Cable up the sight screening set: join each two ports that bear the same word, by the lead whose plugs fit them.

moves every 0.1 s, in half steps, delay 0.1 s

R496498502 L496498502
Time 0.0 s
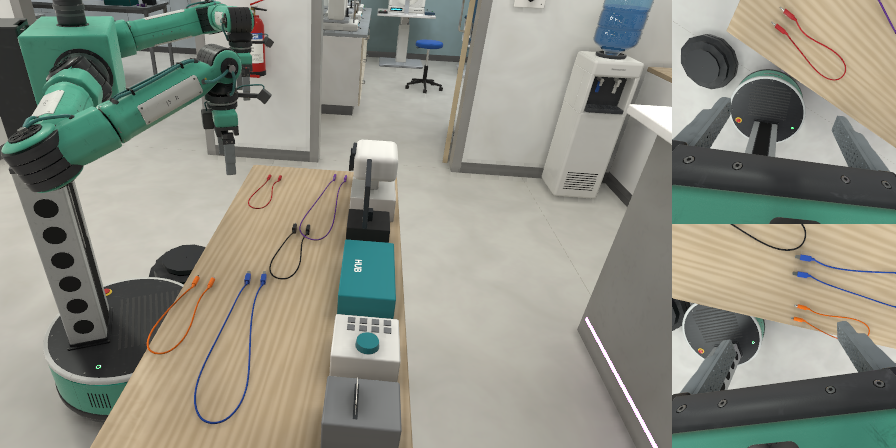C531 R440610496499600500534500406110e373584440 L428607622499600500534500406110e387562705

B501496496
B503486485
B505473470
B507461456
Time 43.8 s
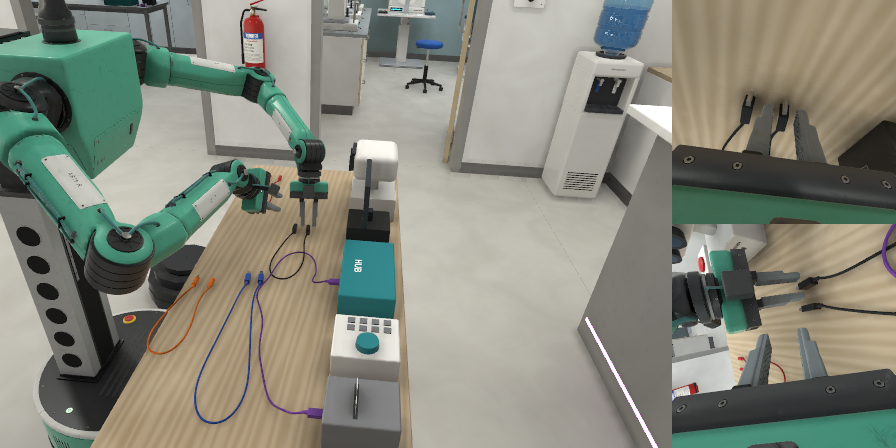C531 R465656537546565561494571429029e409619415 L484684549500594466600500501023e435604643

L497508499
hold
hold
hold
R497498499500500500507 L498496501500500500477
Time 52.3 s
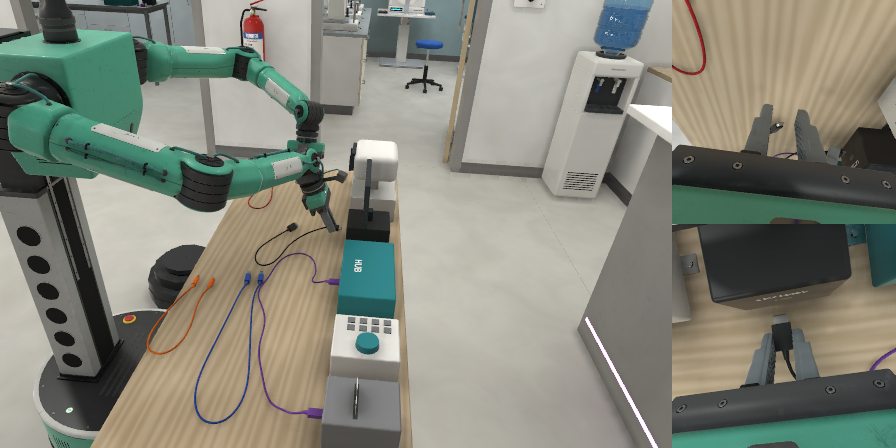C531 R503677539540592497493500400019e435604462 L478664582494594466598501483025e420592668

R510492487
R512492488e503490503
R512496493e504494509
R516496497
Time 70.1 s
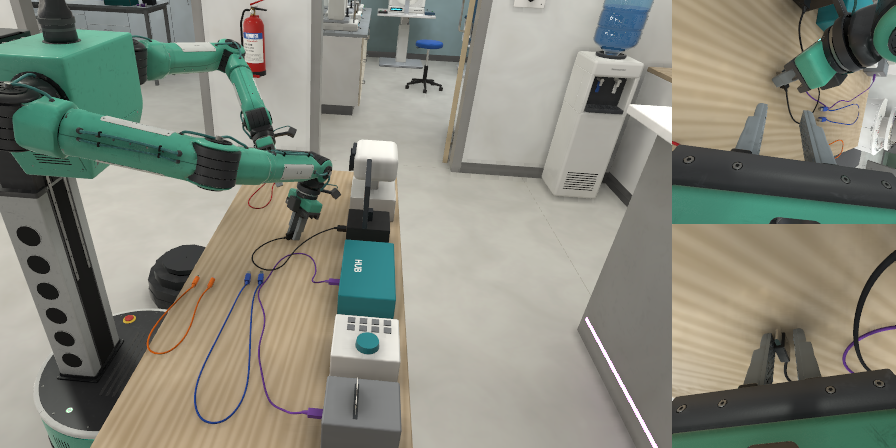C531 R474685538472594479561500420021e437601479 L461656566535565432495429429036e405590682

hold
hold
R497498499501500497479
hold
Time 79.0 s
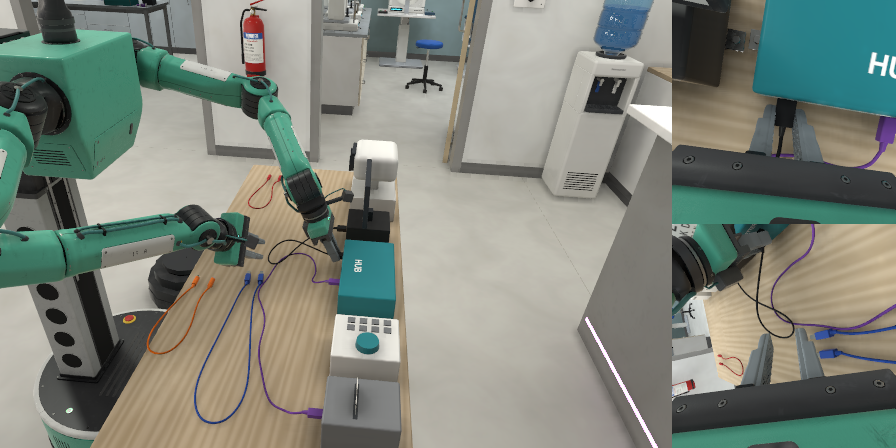C531 R460656479545565561494571430025e370599382 L506678503540592498492501400019e446597585

L496496500498500501514
hold
hold
hold
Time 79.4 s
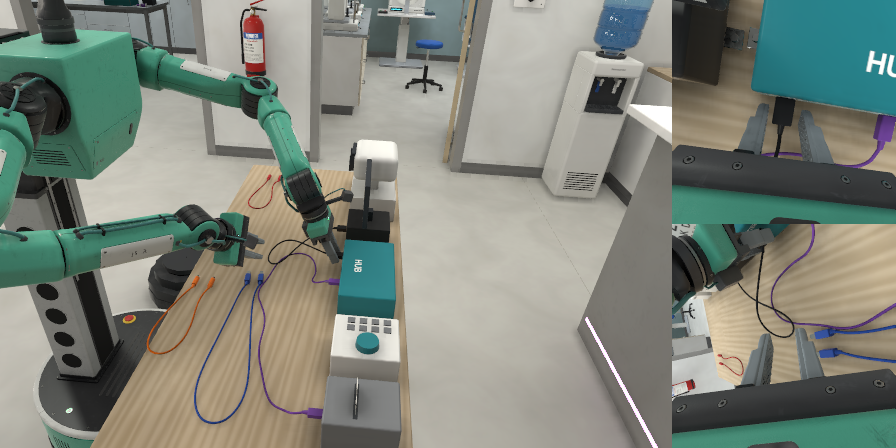C531 R460656479545565561494571430025e370599382 L505677503540592497492500400033e446596585

L497494503
R497498497 L486474504
R496498491 L476452504500498500500
R497496488 L464450503501484506500
R497496488 L457462501500466515500
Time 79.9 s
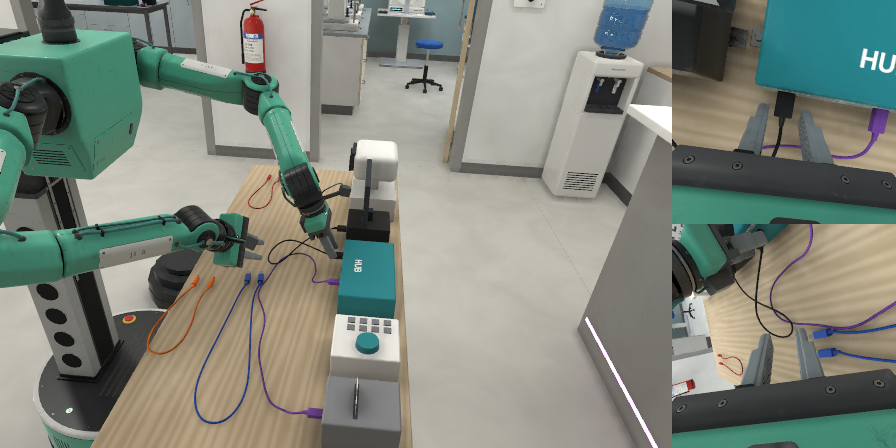C531 R460656478545565561495571430025e369598381 L502671503539592498494500400033e447592587

R498498486 L451480497498454520500
R497500484e494490496 L447490495497450523500
R497498484 L445498493493448525500
R496496482 L444500492491446524500
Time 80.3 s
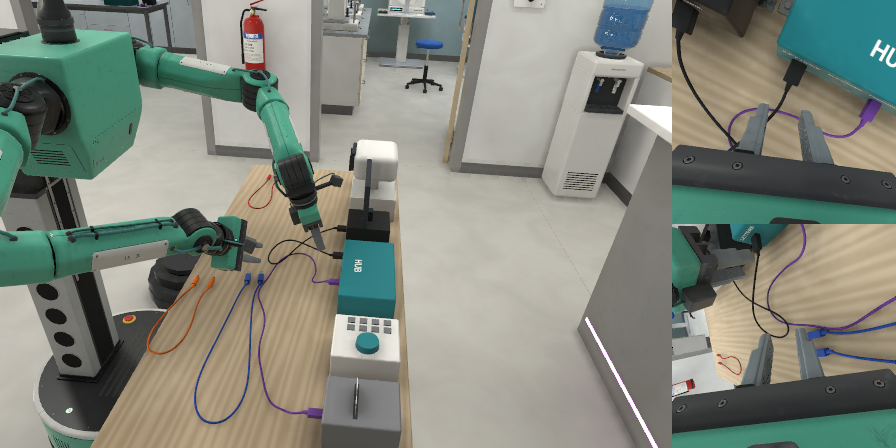C531 R459657474545565561494571430025e366596381 L492667502524597507528500404033e446592583

R496496480 L444500492490446522500
R495498478 L442498488487446521500
R496498480 L444498487485448520500
R498498479 L446500486484448518500
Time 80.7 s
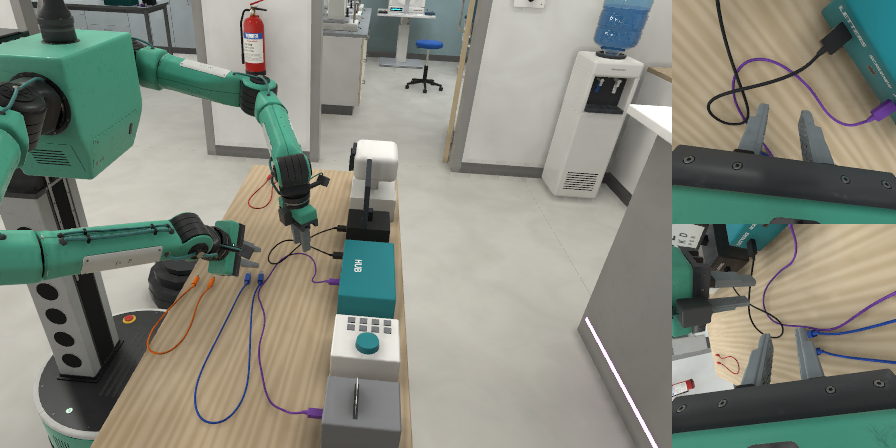C531 R459656469545565562495571430025e363595379 L480668499505600504564500423033e446596584

R498498479 L449500487480446515500
R496498480 L448502486478446514500
R495498483 L452506486479446511500
R497498484 L453514483478446510500
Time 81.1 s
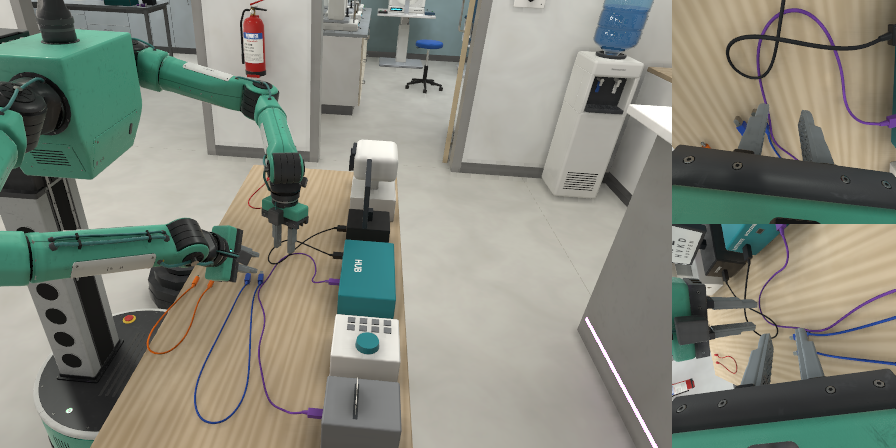C531 R459656464545565562495571430025e360594379 L470668496495599490589499454033e445602591

R498498486 L456518484475448509500
R497498488 L459518485476450506500
R497498488 L465516489479454502500
R497498488 L472514490481462502500
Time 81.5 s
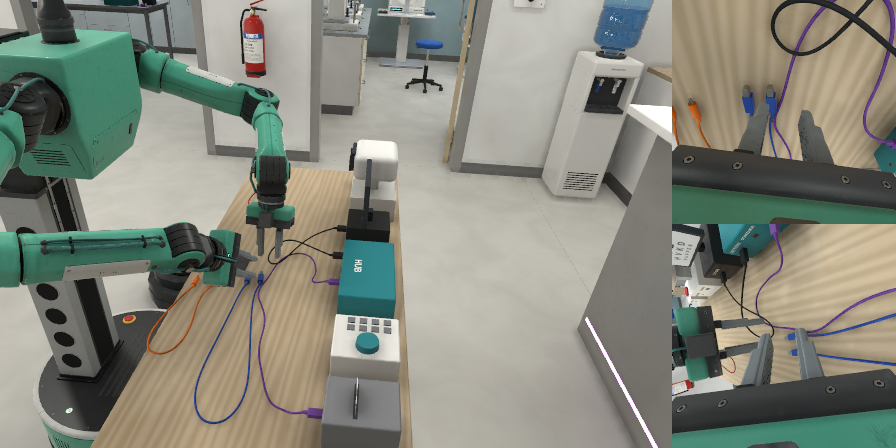C531 R458656461545565562494571430025e358593378 L461672492498596472600500490033e444610599

R497498493 L482508495487478501500
hold
hold
hold
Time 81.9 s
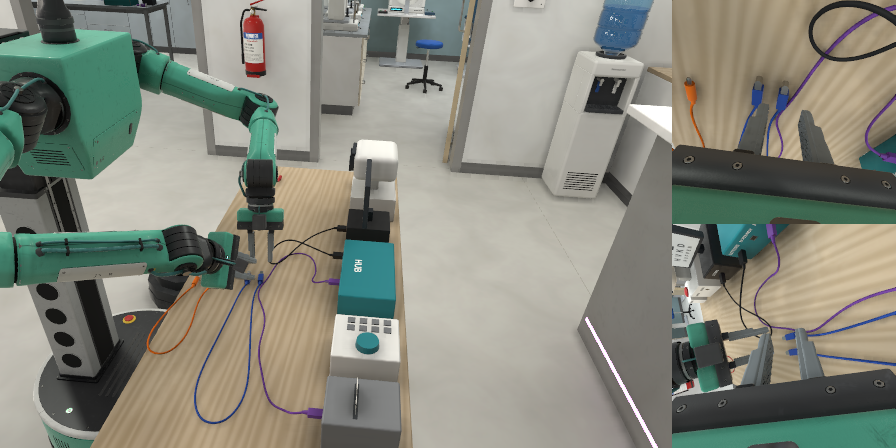C531 R458656459545565562495571430025e358593378 L458674491502594465600500504033e443613602

L496498502500500500500
hold
R498496505
hold
hold
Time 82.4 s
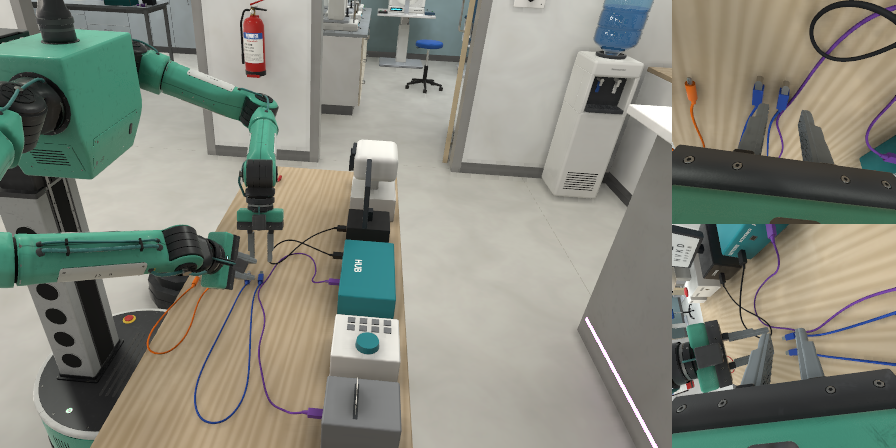C531 R458656460545565562495571430025e358593378 L458674491501594466600500504033e443613602

hold
L499514503500500500493
L497530503
L496538502
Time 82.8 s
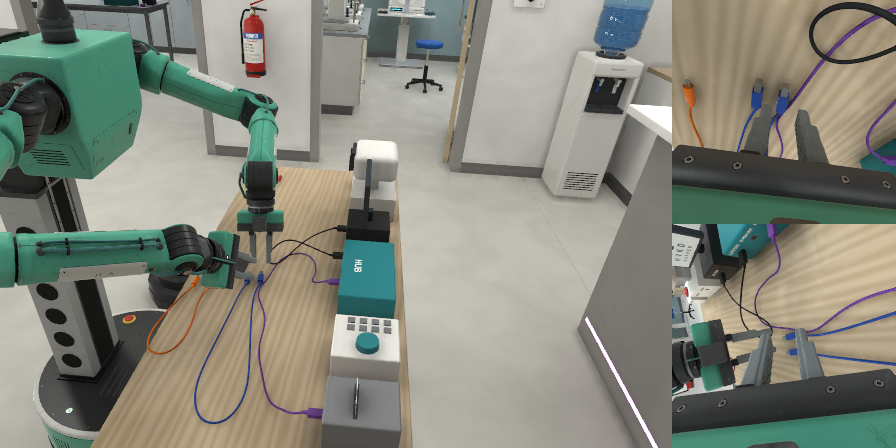C531 R458656460545565562495571430025e358593378 L458677491501594466600500504026e442615601

L497534499
L497528497
L497518499500502500500
hold
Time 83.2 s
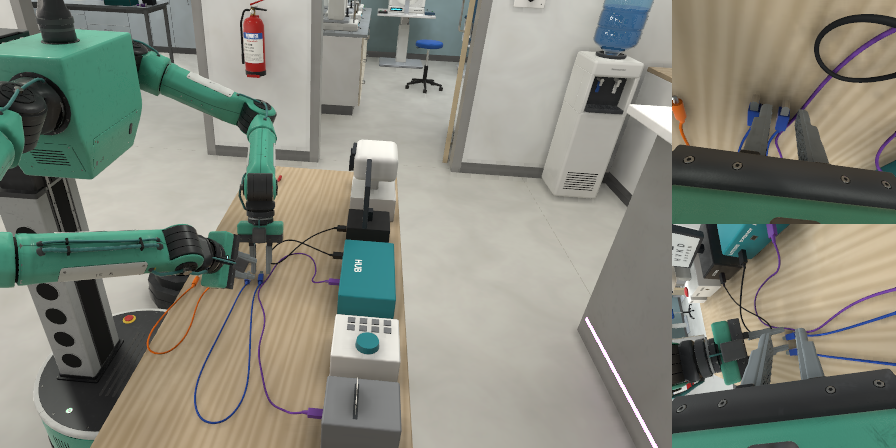C531 R458656460545565562495571430025e358593378 L457684490501594466600500504026e441618600

L499500503
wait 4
L499498503
L500498504
hold
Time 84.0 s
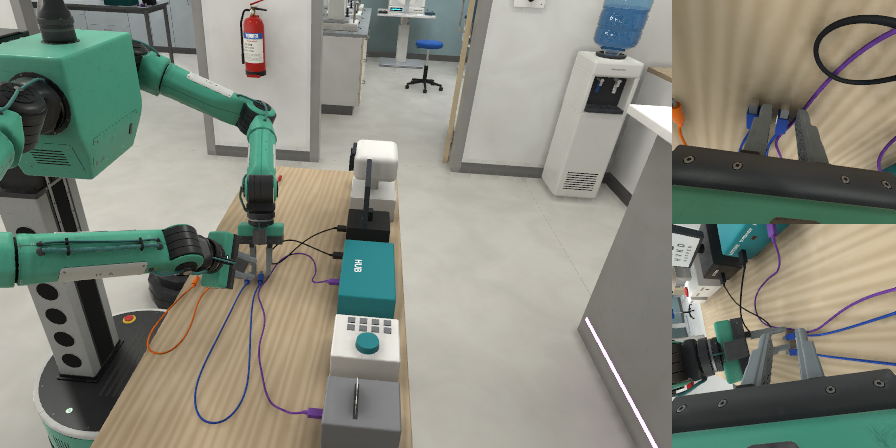C531 R458656460545565562495571430025e358593378 L458684491501594466600500503026e441618600

L499498503
hold
L498498501500500500474
hold
hold
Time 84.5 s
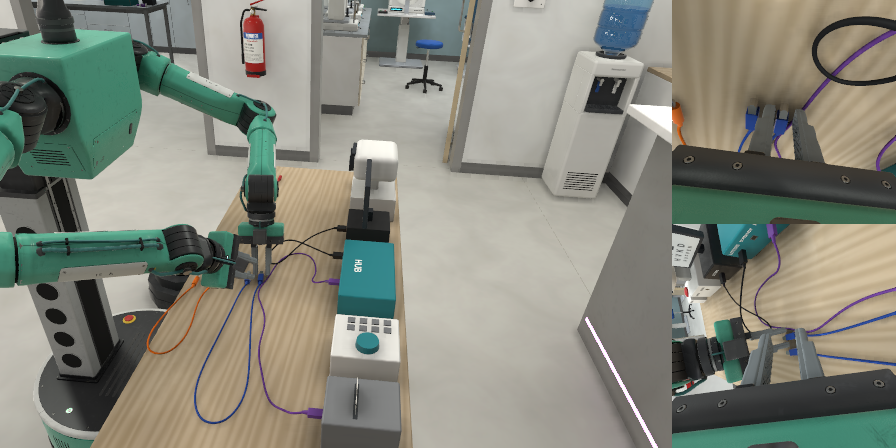C531 R458656460545565562495571430025e358593378 L458684491501594466600500503012e441618600

hold
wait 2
R500500509500500500506 L499482503501514493500
R500500515 L501464502500530485500
R500500520 L504456500498542479500
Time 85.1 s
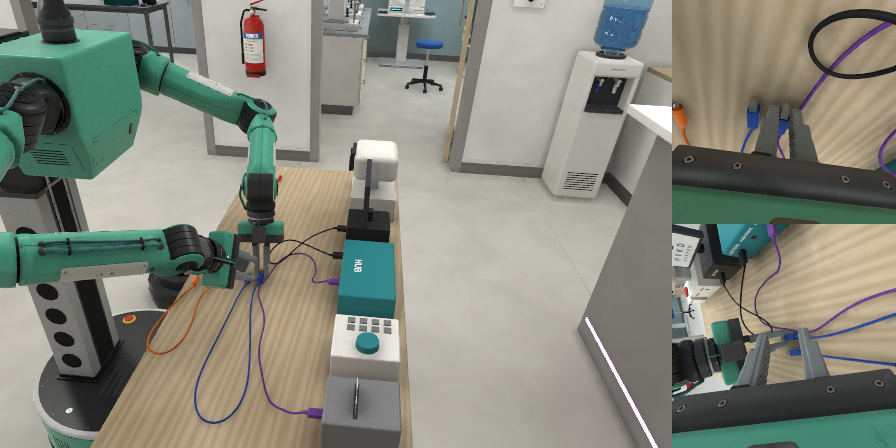C531 R458657461545565562494571430031e359594378 L458680491502594466600495493012e442615600

R501500522 L506458499495548478500
R501500523 L513466499492552477500
R502500525 L517476499490554478500
R504500529 L521482498488554477500
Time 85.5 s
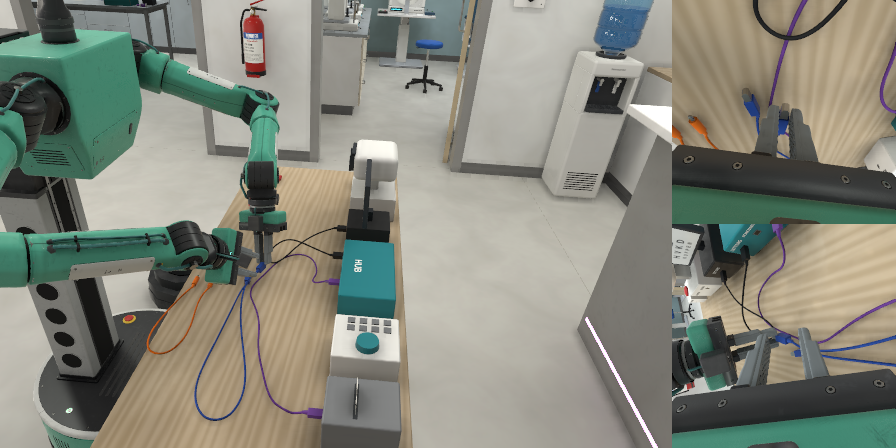C531 R459657465545565562494571430031e362595379 L461674490504592460588478458012e443610603

R504500533 L521484498486556478500
R504502533 L521484498484556479500
R504502533e527504508 L518484496481554482500
R504502533 L518484496479554483500
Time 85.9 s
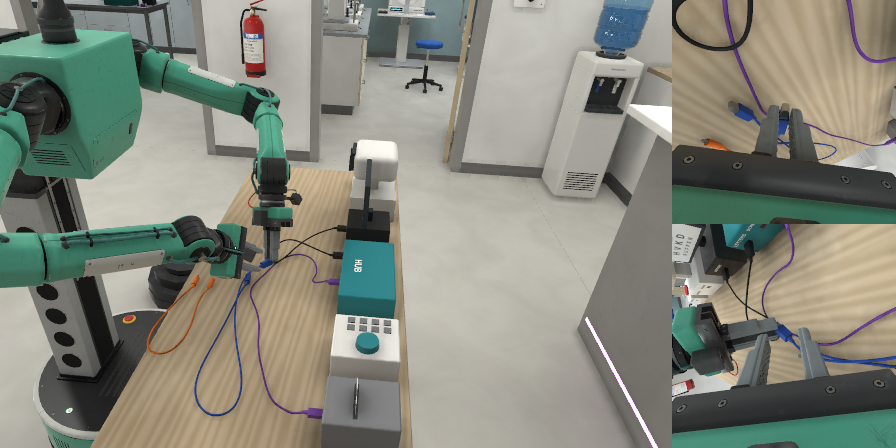C531 R460658472545565562494571430031e366597381 L465671489499586449560460431012e443610607

R503502531 L516484497478554485500
R502502530 L516482497477556488500
R501500528 L514484498476556489500
R502500525 L514482498474556491500
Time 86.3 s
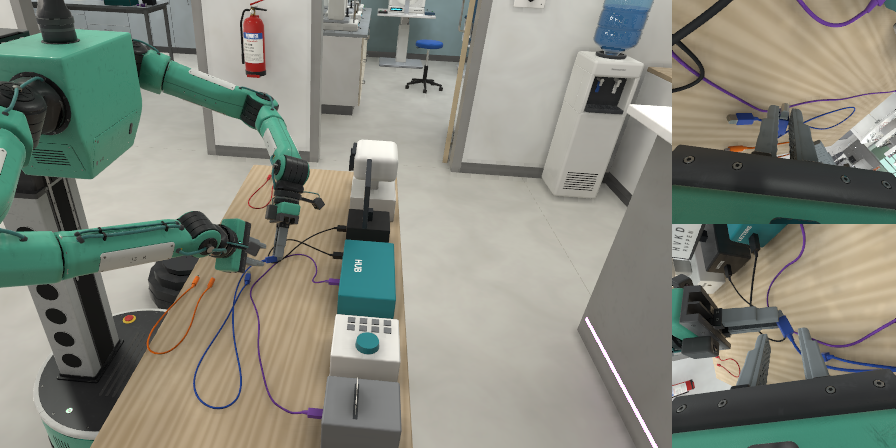C531 R461659478545565561494571430031e371598382 L470668488483577439525443422012e442615607

R501500523 L513484499475554493500
R501500522 L509484500477546497500
R501500522 L504488500482538499500
R500500515 L503492503490522498500
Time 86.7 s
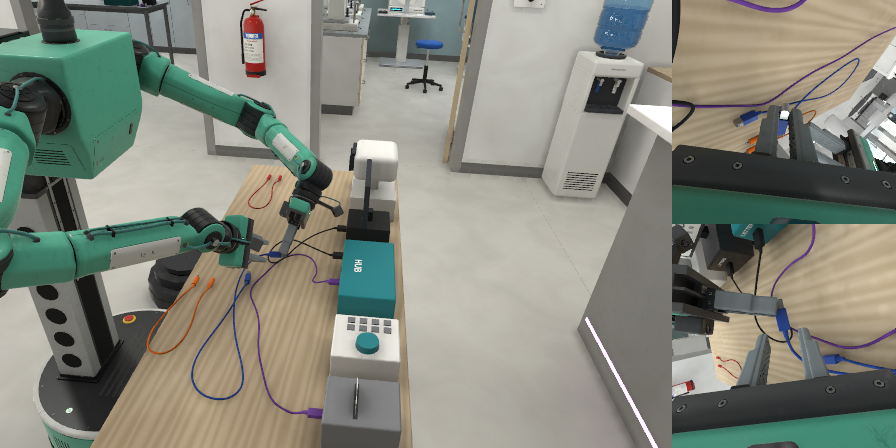C531 R462659482545565561494571430031e374600384 L472665488463567436498430428012e440619600

L499496503497508499500
R497498503
hold
R500500504
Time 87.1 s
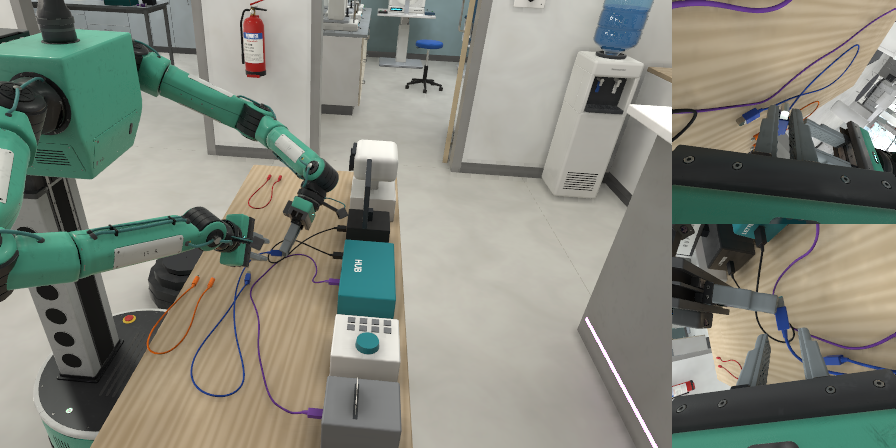C531 R462659483545565561494571430031e374601384 L472665488461567436495429429012e440619599

R513510514501498497500
R524520525501496497500
R523526527
R515522524
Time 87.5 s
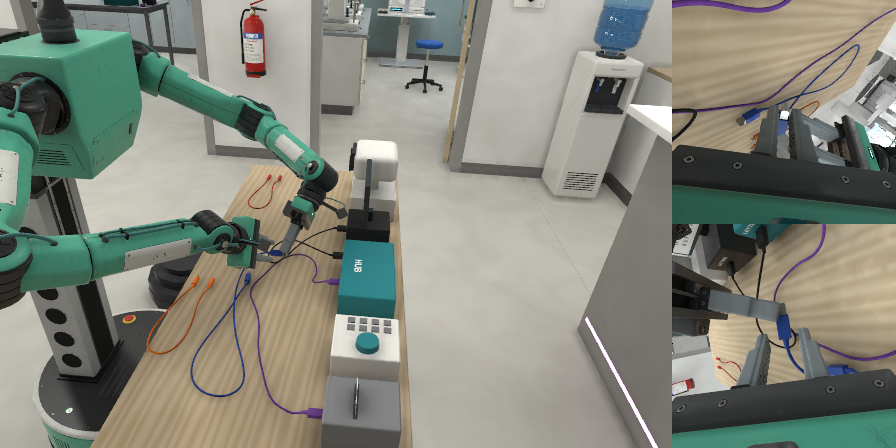C531 R466663487545564563496571430031e379604387 L472665488461567436495430429012e440619599

R508514518
R506506513 L496496502
R503502507
R500500504500500500500
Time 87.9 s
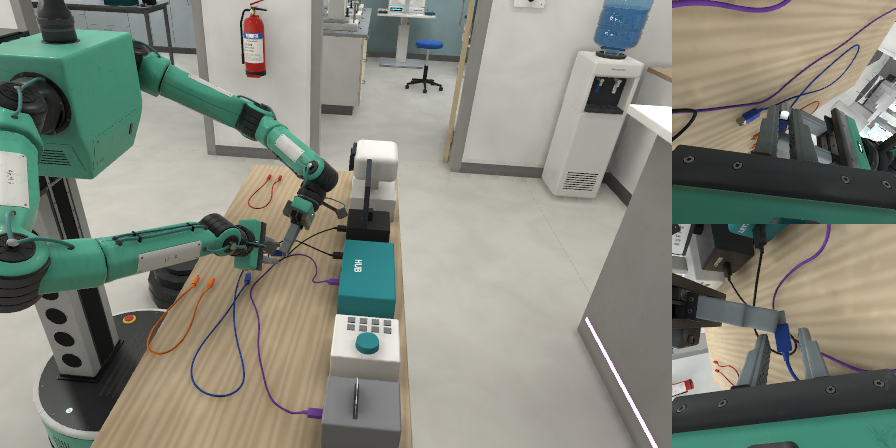C531 R468666489545564563496571430031e382606389 L472665488461567436495430429012e440619599

hold
hold
R496498502500500500469
hold
hold
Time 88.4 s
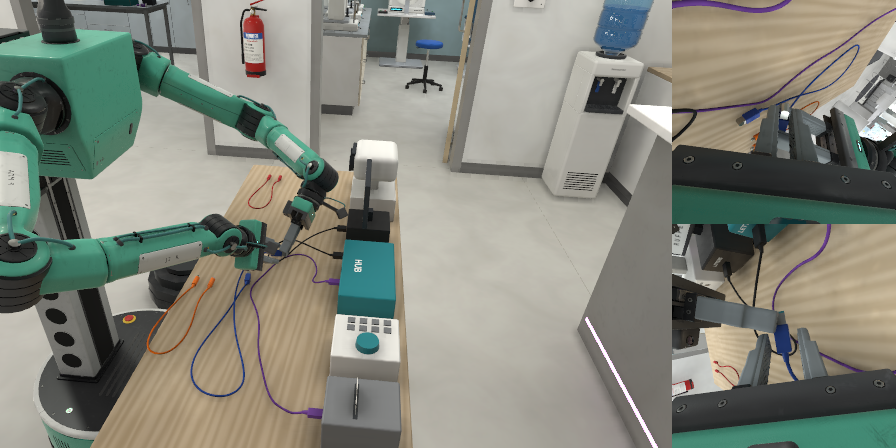C531 R468666489545564563496571430014e382606389 L472665488461567436495430429012e440619599

R499498503
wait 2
L499496503498502501515
hold
L496498502500500500500
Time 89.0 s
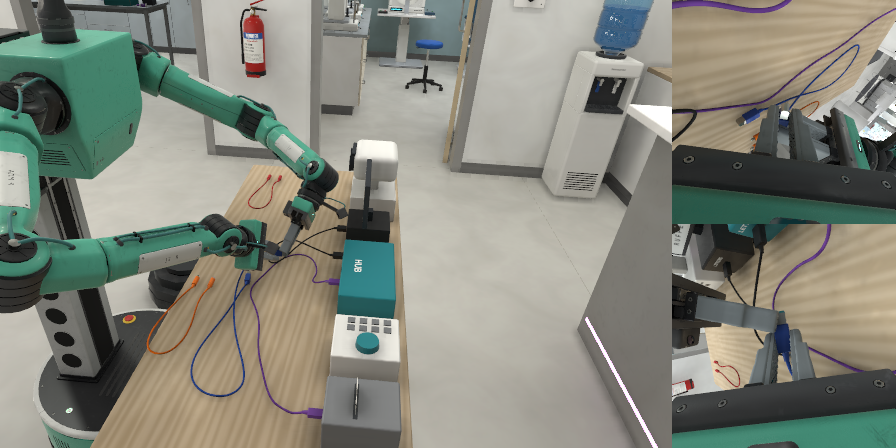C531 R468666489545564563496571430014e382606389 L473664488461566436495429430027e440619599

hold
L506484515
L522460541
R507498506494500501500 L525448563499496494500
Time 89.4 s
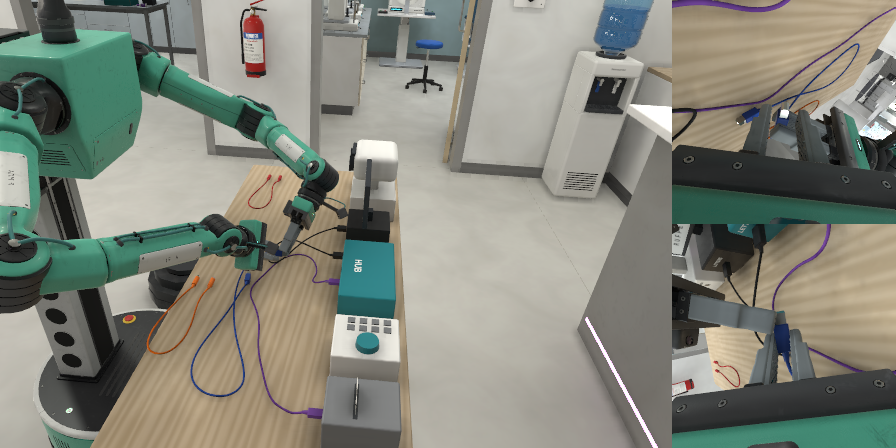C531 R468666489545564563496571430014e382606389 L474662490461567436495429429027e441618601

R526502510481500502500 L513458579499490487500
R546504515466500502500 L496476596499482483500
R562508517457502501500e585494550 L483490610497476477500
R568508516451502502500 L473500619496474476500
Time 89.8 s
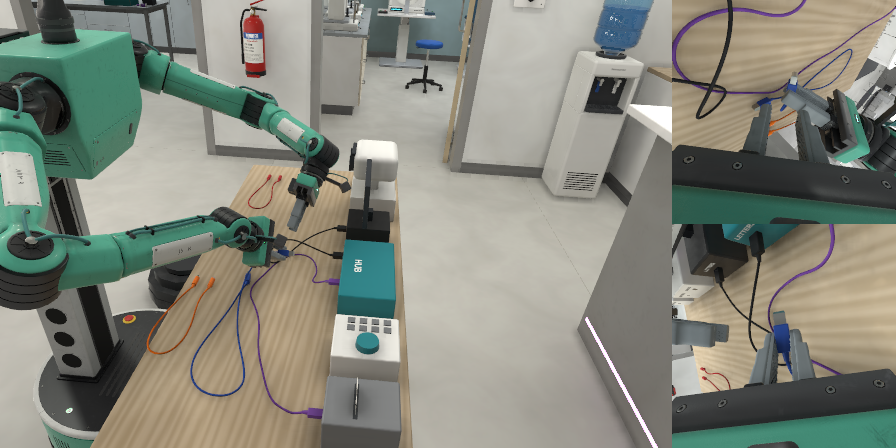C531 R475667491544574551496559419014e393606395 L476655507474570433495430429027e438616627

R572510515447502503500 L467502624497474473500
R567518508448502505500 L466500622497474473500
R561530500450502504500 L466502622497474473500
R550536496453502503500 L468502621497474473500
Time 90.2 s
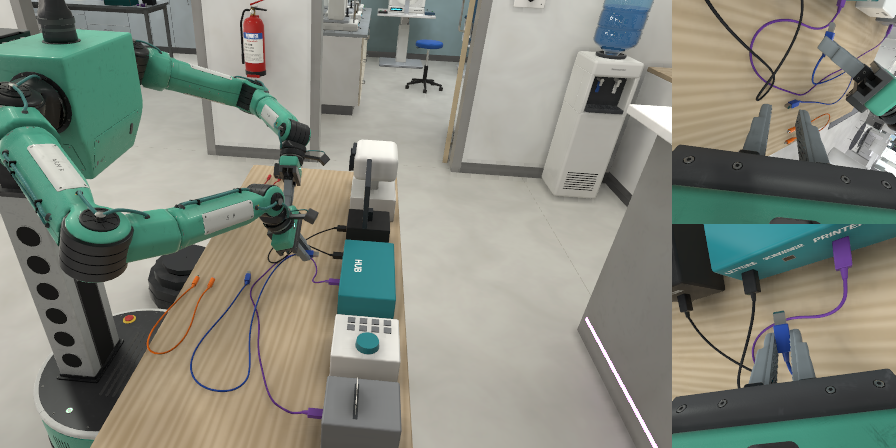C531 R490671493542589520494525403014e412604411 L469656533503570429495429430027e422614658

R540536491460502502500e557496571 L466500622497472473500
R525526491472502501500 L468500612499474477500
R509512496 L473500594499480478500
L480500565500486485500
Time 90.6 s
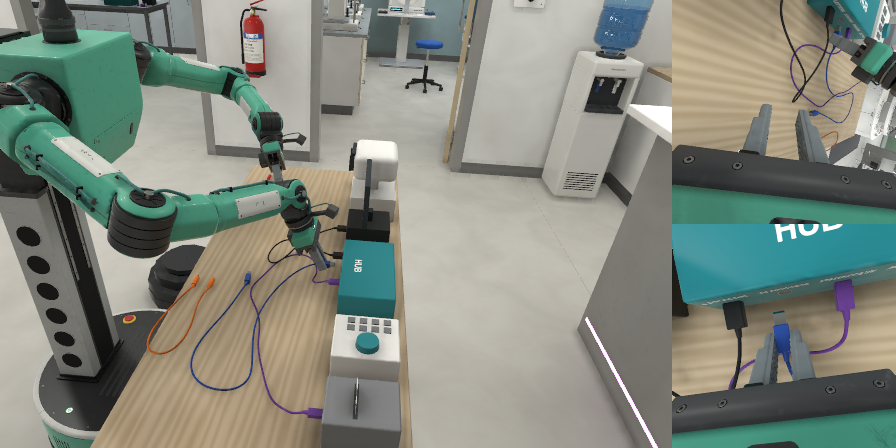C531 R498677492541591497492500400014e420603422 L463656558529566431495429430027e401610680

L490498528
Le501492502
R499500498500500500500 L500500496500500500500
hold
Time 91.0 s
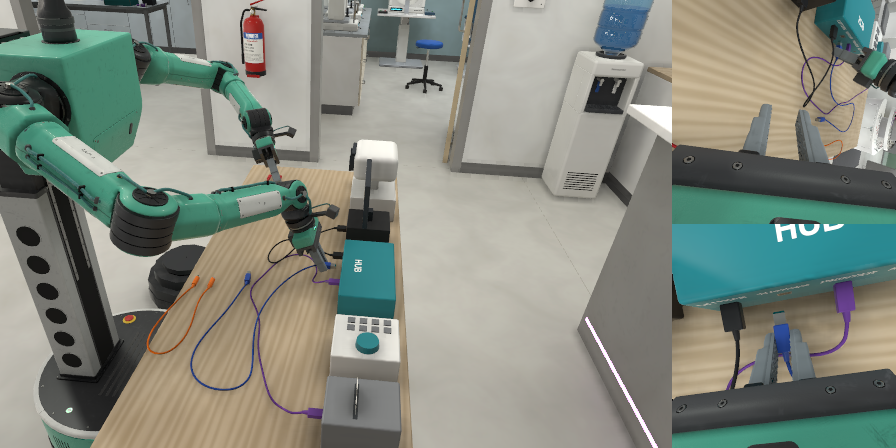C531 R498678492541591497492500400014e420604422 L461656564535565432495429429027e398608682

hold
hold
hold
R498498494 L498498496
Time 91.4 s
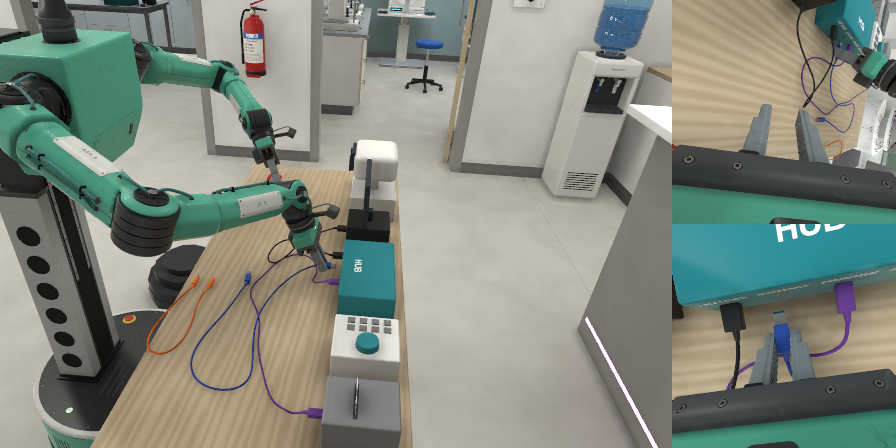C531 R498678492541591497492500400014e420604422 L461656564535565432495429430027e398608682

hold
hold
hold
R505496491
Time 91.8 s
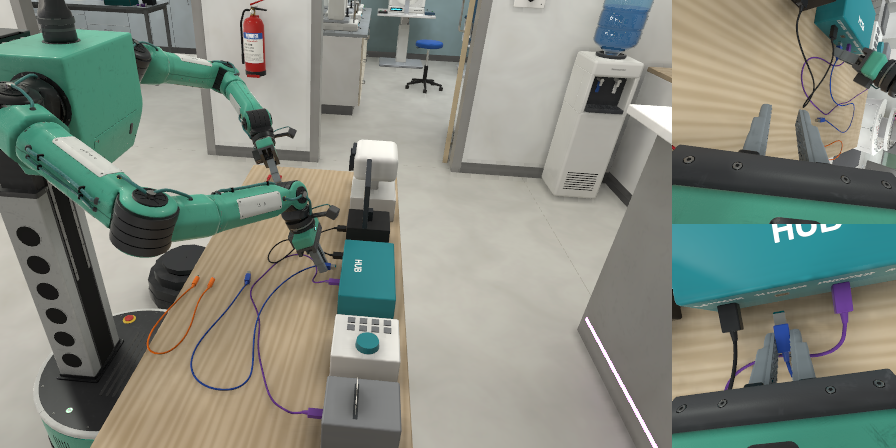C531 R498678491541591497492500400014e420603421 L461656564535565432495429430027e398608682

R511494486
R514494487501500502500
R513498494
R514498498 L497498499
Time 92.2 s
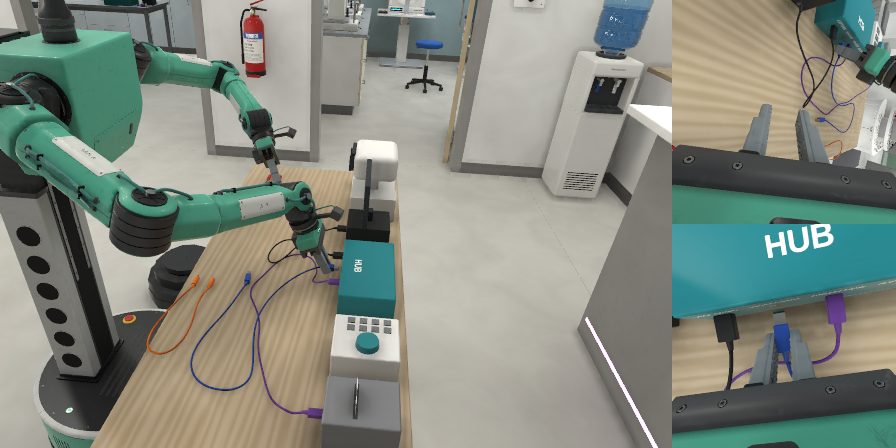C531 R501677489540592497492500400014e420603422 L461656564535565432495429430027e398608682

R517498499
R519496498498500496500
R521496498499500494500
R524496496499500494500
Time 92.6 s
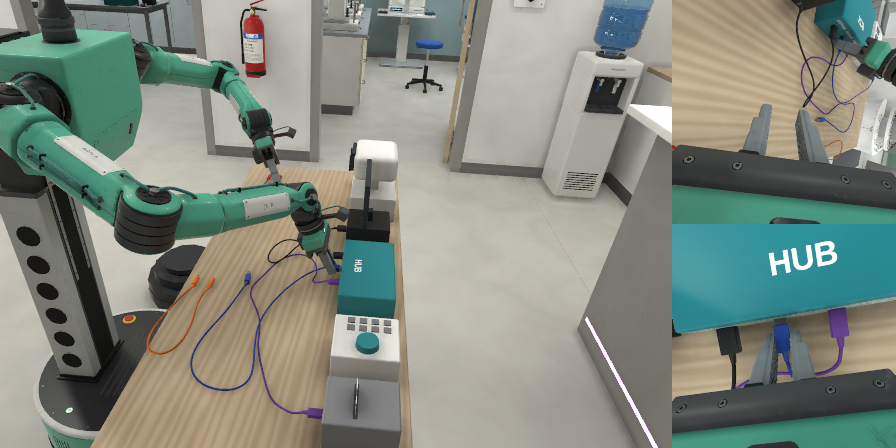C531 R504677489541591497493500400014e421604423 L461656564535565432495429430027e398608682

R528496494499500494500
hold
R520496496
hold
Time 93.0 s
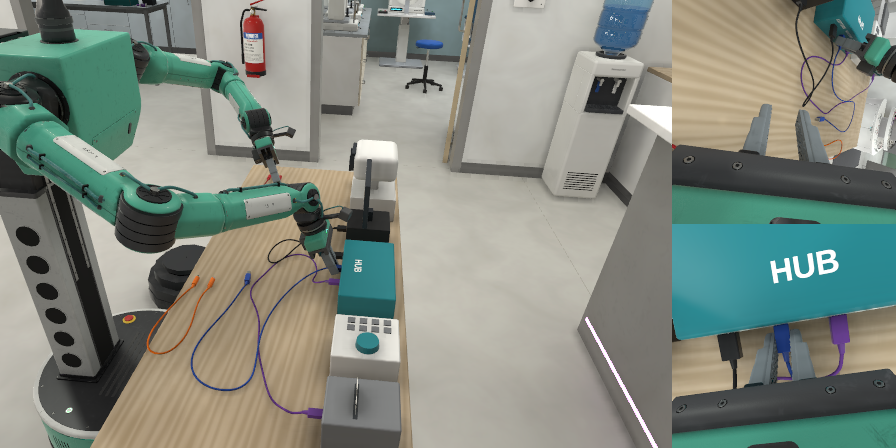C531 R505677489540591497493499400014e422604424 L461656564535565432494429430027e398608682

hold
R510496498500500496500
R503496497502500499500
R499496498e502494499
R497498499
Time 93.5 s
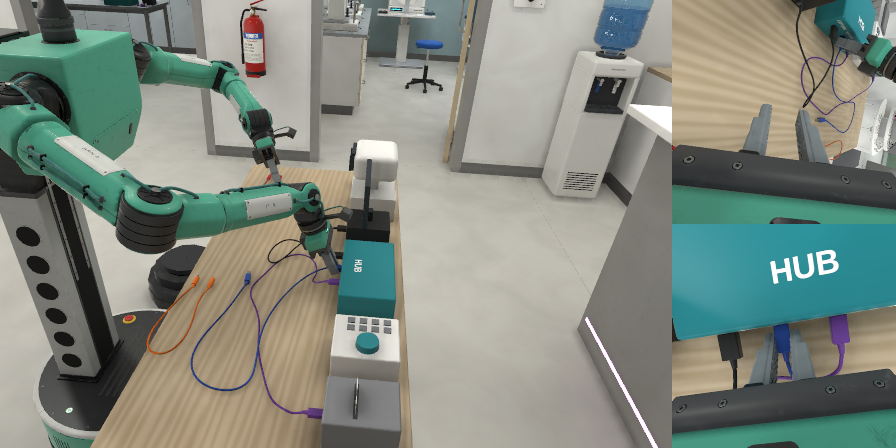C531 R505677489540592497493500400014e422603424 L461656564535565432495429430027e398608682

R496498500499500498500
hold
hold
R497496499500500500514
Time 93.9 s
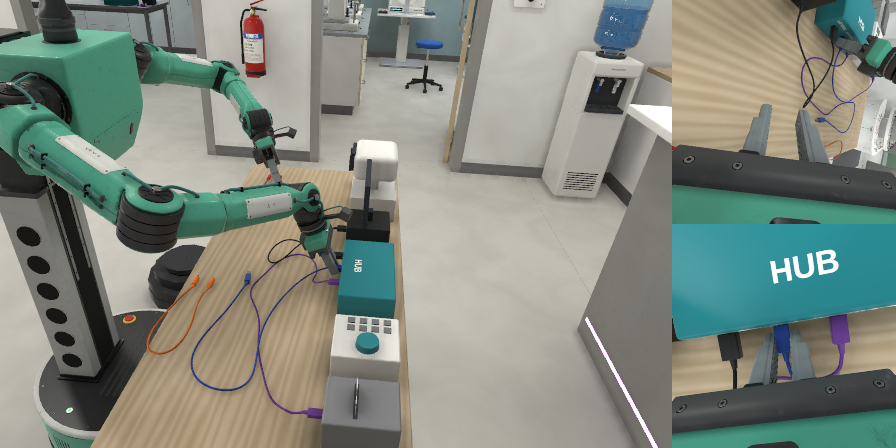C531 R505677489540591497493500400014e422603424 L461656564535565432495429430027e398608682

hold
hold
R497498499
R496494500
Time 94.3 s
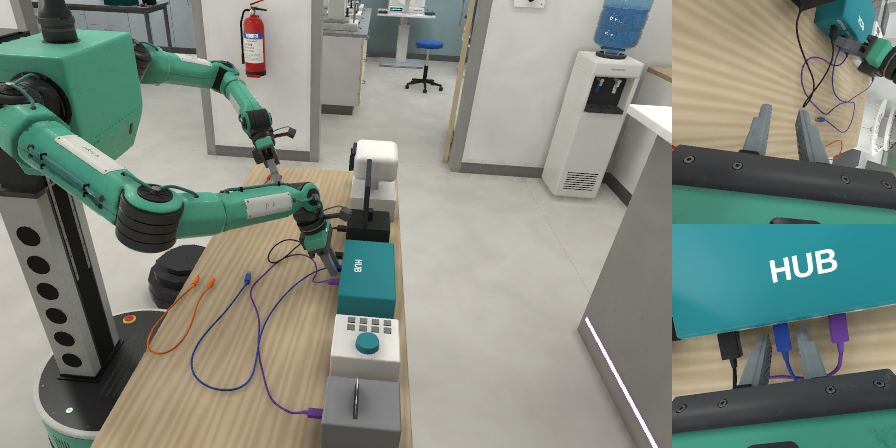C531 R505677489540592497493500400028e422603423 L461656564535565432495429430027e398608682

R487474501
R477452501500498500500
R462450503501484506500
R451464504500468515500
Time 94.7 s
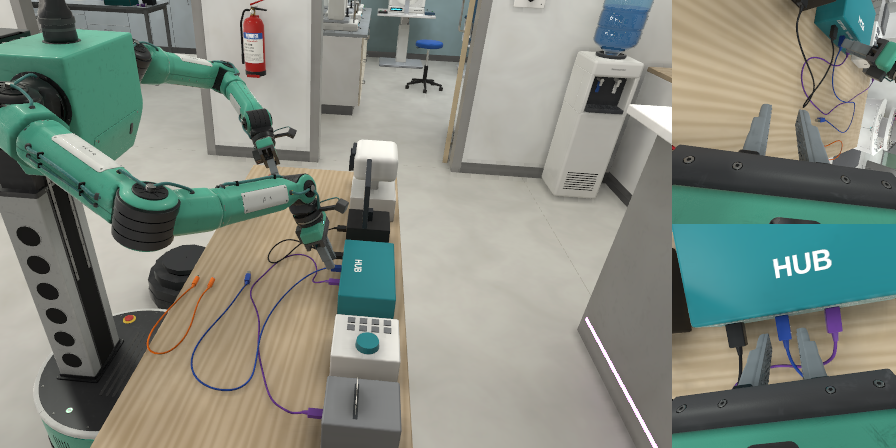C531 R500670490539592499497500400028e420599420 L461656564535565432495429430027e398608682

R444480507498456520500
R438492507497450523500e494480485
R433498507493448525500
R434498505491448524500 L497498499
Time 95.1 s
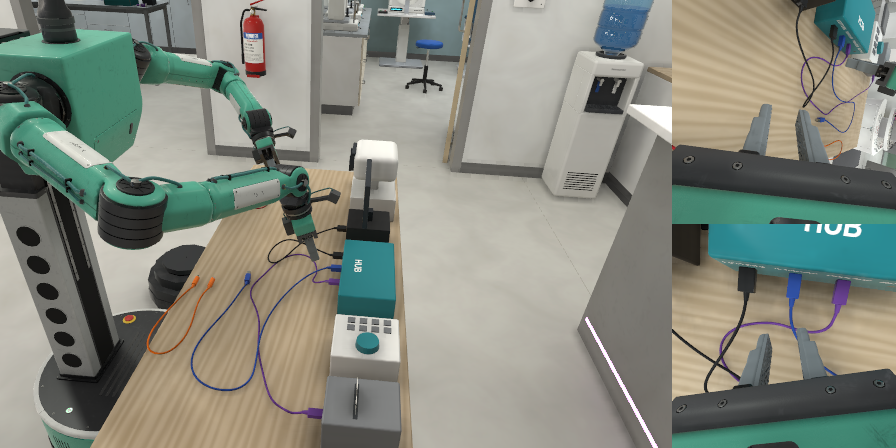C531 R488667491522597507532499405028e418595416 L461656564535565432495429430027e398608682

R434500505491446524500
R434500505488446523500
R434500503485446520500
R434500503484446518500
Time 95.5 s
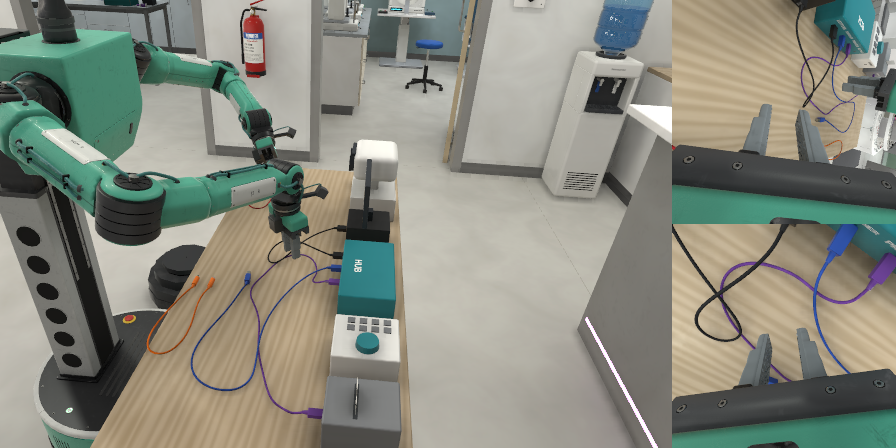C531 R474667492504600503567500425028e419593416 L461656564535565432495429430027e398608682

R436500499481448517500e513486514
R438500499480448515500e517480519
R441506500479448511500
R443512499476446510500
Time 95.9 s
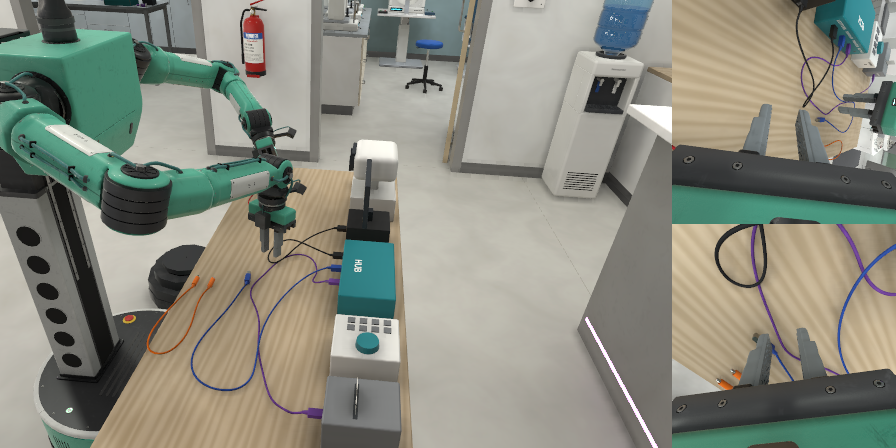C531 R461668492495599488590500456028e421590419 L461656564535565432495429430027e398608682

R445518498475446509500
R451520497476450506500
R457520497480456504500
R466516497484466503500
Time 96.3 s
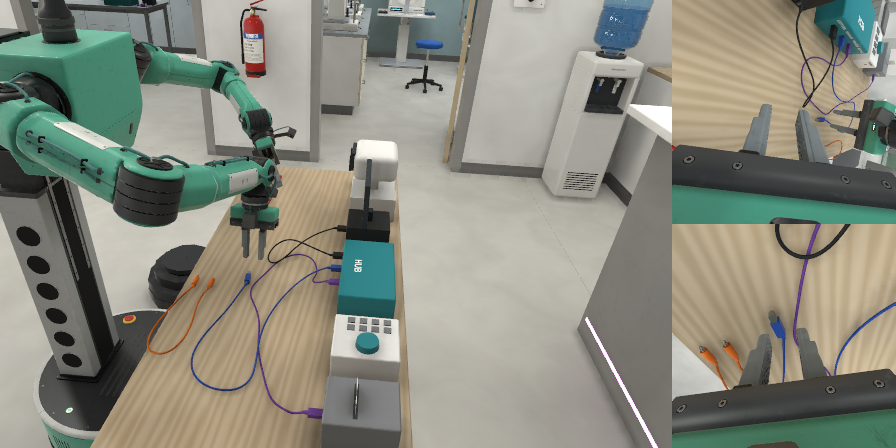C531 R451672491498595470600500492028e425590424 L461656564535565432495429430027e398608682

R480508500491480500500
R493502499
R497498499500500500500
hold
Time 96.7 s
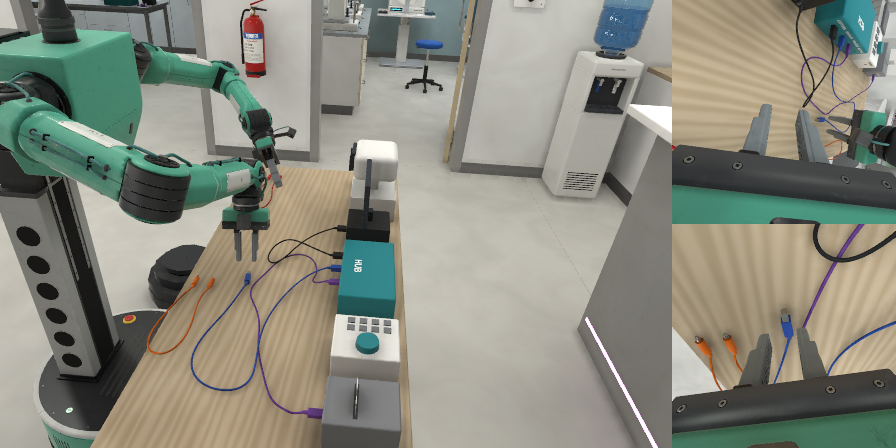C531 R449674491501594466600500501028e426590425 L461656564535565432495429430027e398608682

R499502498
R502518495500498500500
R502536490e502510504
R502542488e500518504
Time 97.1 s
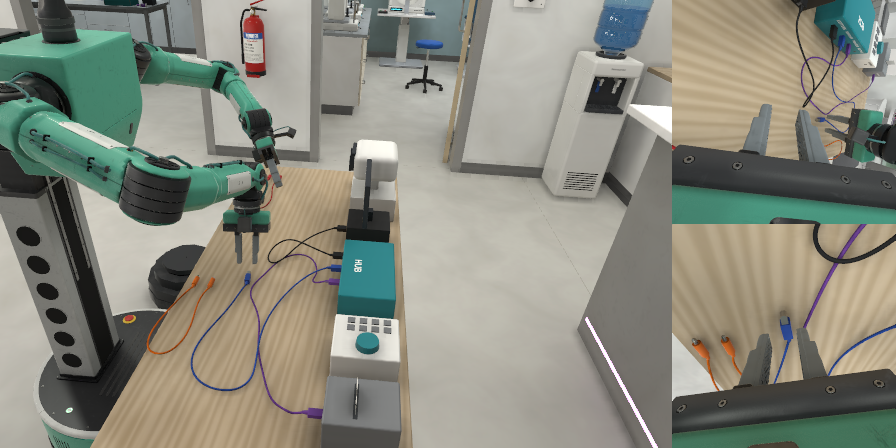C531 R449678490501594466600500502028e426591426 L461656564535565432495429430027e398608682

R502536488e497522503
R499528492e499514503
R498520494e502508504
Re501506502
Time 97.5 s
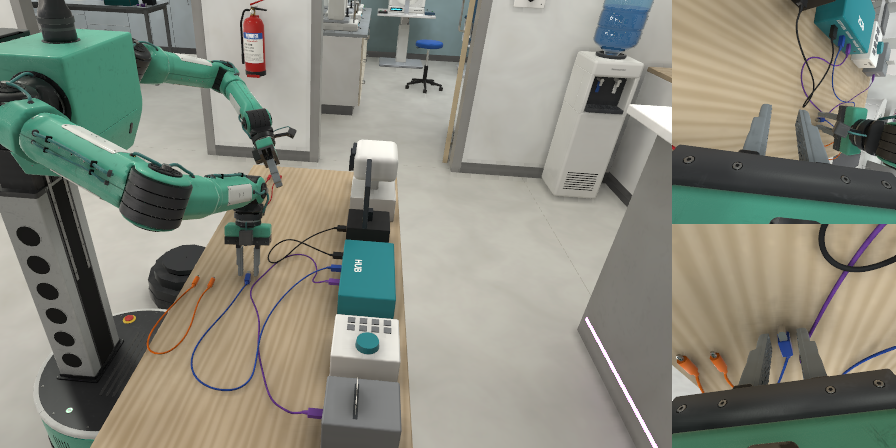C531 R450684489501594466600500502028e425594426 L461656564535565432495429430027e398608682

hold
hold
hold
R497500499500500500472 L497498499500500500504
hold
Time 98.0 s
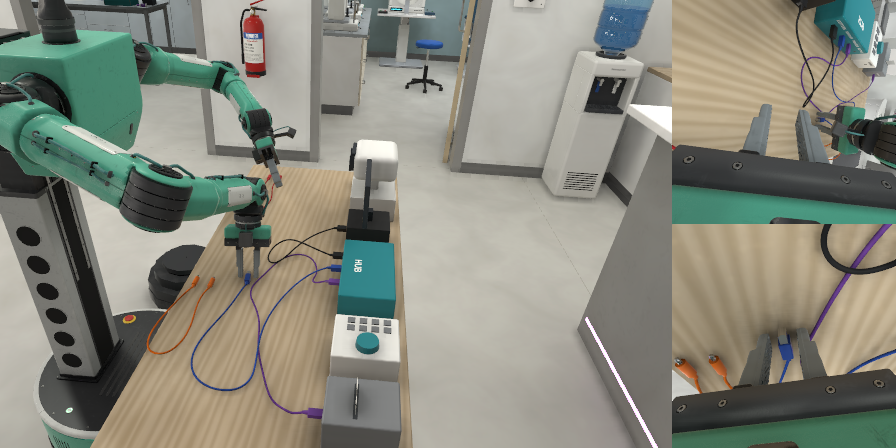C531 R450684489501594466600500502026e425595426 L461656564535565432495429430027e398608682

hold
hold
R500494500
R499474503500508504500 L500500496
